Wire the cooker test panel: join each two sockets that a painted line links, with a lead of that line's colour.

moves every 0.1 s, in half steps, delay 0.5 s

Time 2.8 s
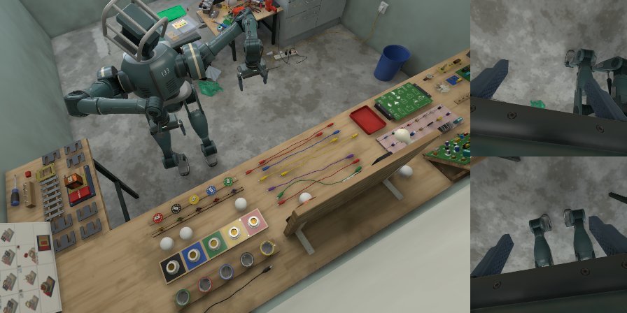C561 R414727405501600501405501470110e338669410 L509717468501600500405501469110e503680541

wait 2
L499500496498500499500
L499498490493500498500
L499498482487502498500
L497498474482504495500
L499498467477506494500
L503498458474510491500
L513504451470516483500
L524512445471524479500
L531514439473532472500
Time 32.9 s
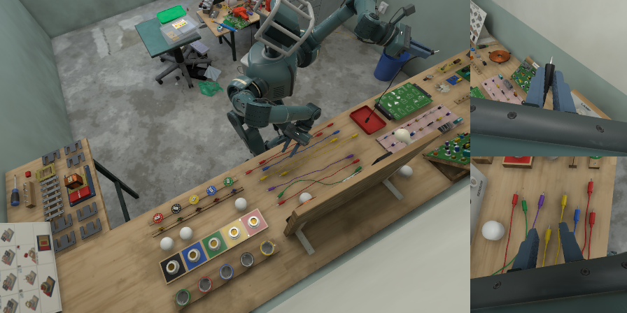C561 R545744387457577453426500568030e510663383 L652643421590527466464499407013e620647510

R500508500 L453516474502504506500
R500510500 L441520469502504506500
R502512499 L428526460504506505500
R501514498 L416530453504506507500
R501516498500502500500 L413532450505506509500
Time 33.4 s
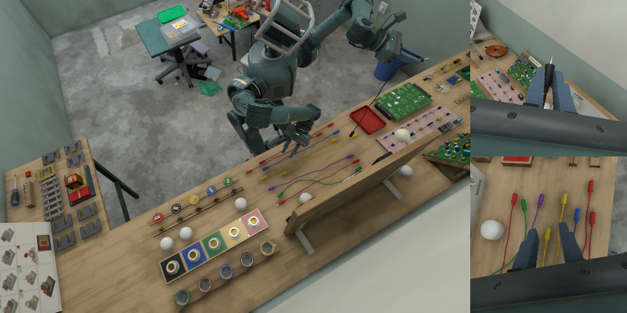C561 R545745386456577453426500568030e511664382 L642646415588530464462500408013e616646504

R500516500 L415534451505506509500
R502516499 L423536455505506511500
R502512499 L443540466506506515500
R502510499 L464546477509506516500
R500508500 L481550483509504518500
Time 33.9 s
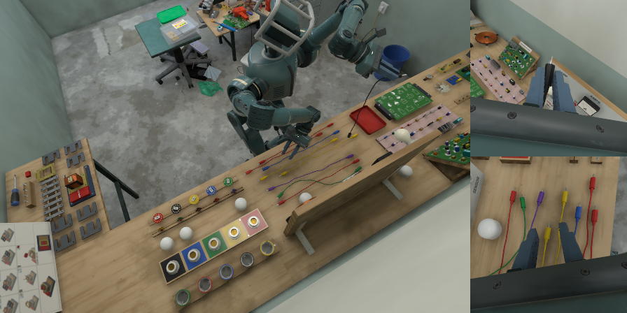C561 R545748386456577453427500568030e513665382 L625652406585536461458500409013e610646496

R500508500 L485554485509504518500
R500508500 L493556490509504516500
R502506499 L501556496509502516500
R502504499 L522560504509502518500
L541566513512502520500
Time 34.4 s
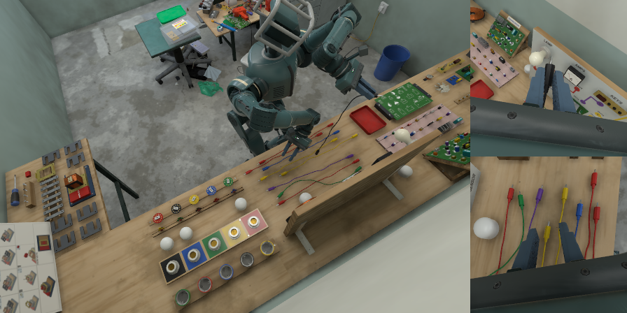C561 R546752386456577453427500568030e515668381 L609665396576551460453500411013e602650482

L560568522512500520500
L565570525509500518500
R501500502 L566570527508500514500
R502500501 L566570527508500512500
R510502506 L566568529507500510500
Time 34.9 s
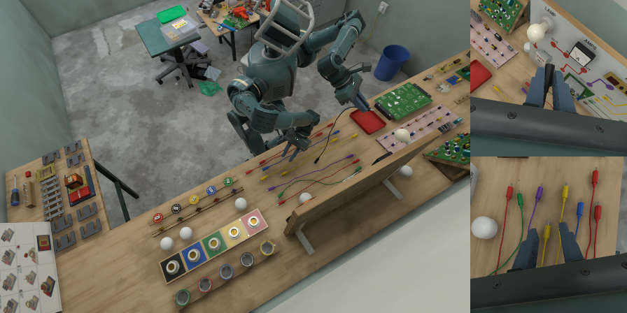C561 R546754386456577453427500568030e516668381 L611679395567564462451500413013e607654480

R519504507 L566568529505500509500
R526504509 L566566529504498505500e546528537
R530504510 L568566528503500503500e542528538
R530504512 L566566529501500504500
R533504514 L569566530
